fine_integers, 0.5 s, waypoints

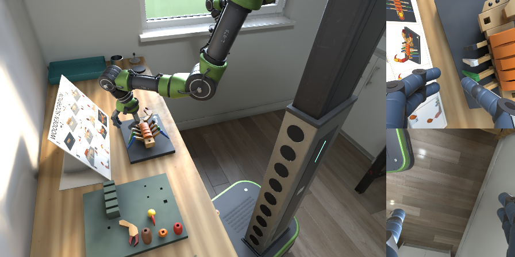R 646 -265 208, 0 0 -100, 100 0 0, 126, tips 0 -75 146, 12 74 147, -12 74 147. L 445 471 120, 21 15 -97, -64 -72 -25, 28, tips 0 23 146, 12 -22 146, -12 -22 146. Base. Camera -385 797 851, 57 -49 -66, -63 -78 3
64599,-26541,20803,-22199,-22196,31,12610,0,-7485,14559,1152,7363,14674,-1151,7364,14674,44494,47147,12018,-27207,10475,-2140,2826,0,2330,14570,1152,-2205,14638,-1152,-2207,14640,0,0,0

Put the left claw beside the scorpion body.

64579,-26542,20781,-22197,-22196,50,12610,0,-7483,14560,1151,7360,14675,-1152,7360,14675,31321,53302,11975,-22784,19420,-237,2814,0,2379,14549,1152,-2205,14672,-1151,-2206,14674,0,0,0
